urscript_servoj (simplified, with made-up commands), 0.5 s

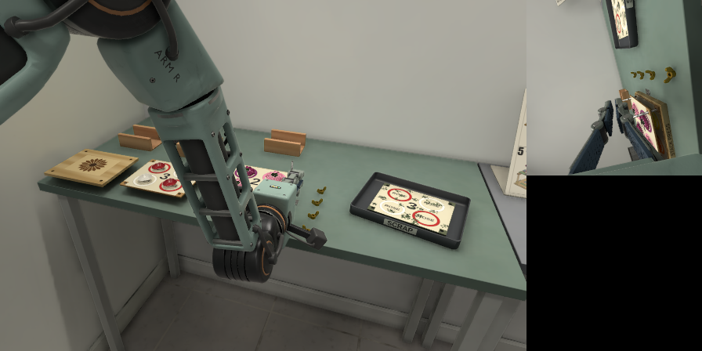R joints 18 54 -5 112 -28 -71 -80, 703 -136 109, 99 9 -14, -14 -1 -99, 8. Torso joints 302. Base. Camera 118 -325 478, 79 35 -51, 42 -91 1
servoj([0.3109, 0.9359, -0.0856, 1.9629, -0.4842, -1.2413, -1.3957])
rq_move(240)
set_torso([0.302])
set_base([0.000, 0.000, 0.0000])

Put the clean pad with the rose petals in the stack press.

servoj([0.1752, 0.9710, 0.0372, 2.1205, -0.2612, -1.4173, -1.5894])
rq_move(238)
set_base([0.000, 0.000, -0.0001])
